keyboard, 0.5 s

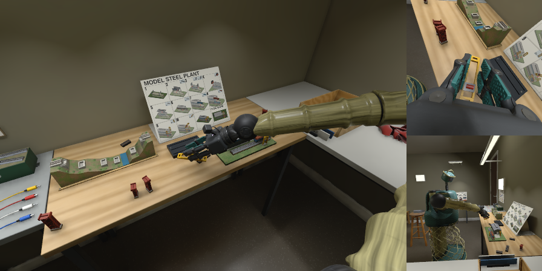R -45 475 514, -80 58 13, 16 0 99, 25. Base. Head -22 38. Camera 574, 0 61 79, 100 0 0

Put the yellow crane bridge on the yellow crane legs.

> d96 r25 w60 e16 x10
